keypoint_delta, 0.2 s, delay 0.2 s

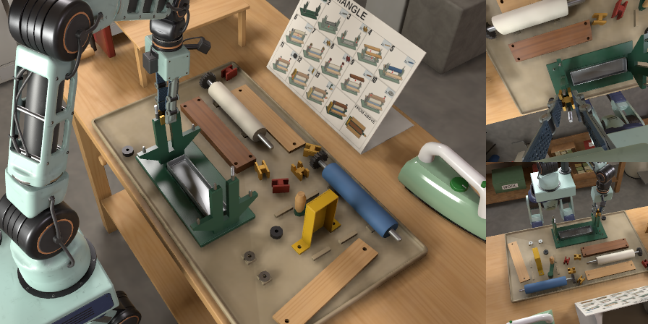R -174 926 976, -10 99 -7, 55 0 -83, 25. Base. Camera 1112, 0 75 66, 100 0 0

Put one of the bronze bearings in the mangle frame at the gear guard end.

R501522500514499479486499521 B500500500
